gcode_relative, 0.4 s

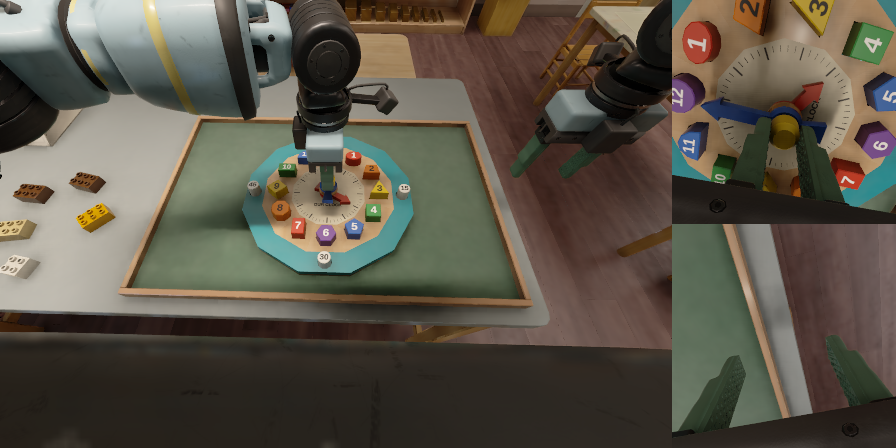R 505 -326 109, 1 -1 -100, 0 -100 1, 70. L 508 24 76, 1 0 -100, -100 -3 -1, 23. Base. Head 1 60. Camera 211 2 422, 50 1 -86, 2 -100 0

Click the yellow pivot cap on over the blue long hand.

T2 G91 G1 X0.2 Y0.5 Z-7.3 A0.0 B0.0 C0.0 S13.4
